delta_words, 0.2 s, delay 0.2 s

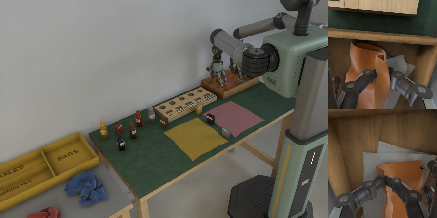R 461 1015 1897, 0 100 1, 58 1 -82, 0, tips 0 -7 143, 23 78 145, 0 5 148, -23 77 145. L 307 1011 1793, -1 100 0, -57 0 82, 0, tips 0 12 146, 23 -89 140, 0 -5 147, -23 -78 145. Base. Camera 1083, -3 57 82, 100 6 0

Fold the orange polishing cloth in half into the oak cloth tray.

R left 1 away 3 cw 1t500529481i500500500m500452458r500501500 L left 2 away 4 tipaway 1t500465477i500499499m500547459r500500499 B500500500
